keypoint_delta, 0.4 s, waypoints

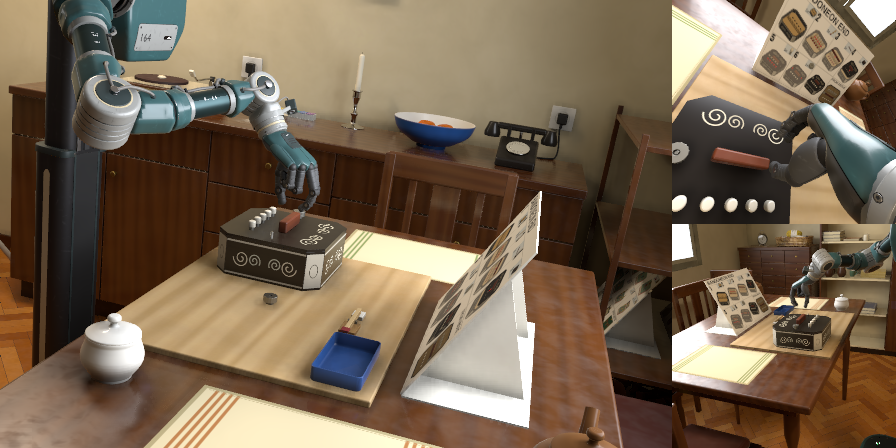R -33 395 1469, 0 100 0, 86 -1 -51, 36, tips 14 21 124, 24 72 125, 7 73 126, -10 40 66, -22 39 59. Base. Camera 1321, 4 28 96, 99 -13 0

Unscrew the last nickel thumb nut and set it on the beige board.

R513519623509500505488500492t500500500i500500500m500500500r500500500l500500500 B500500500
